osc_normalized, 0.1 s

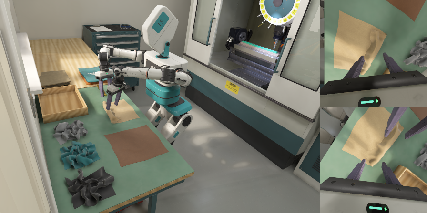R 482 -80 93, 5 19 -98, 92 37 12, 64. L 505 66 81, 15 -17 -97, 90 43 7, 74. Base. Camera 1026 1214 837, -54 -67 -51, -81 59 8

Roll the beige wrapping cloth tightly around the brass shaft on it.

[0.010, 0.042, -0.015, 0.022, 0.044, -0.095, 0.00, 0.003, 0.003, -0.005, 0.009, 0.040, -0.099, -0.15, 0.000, 0.000, 0.000]
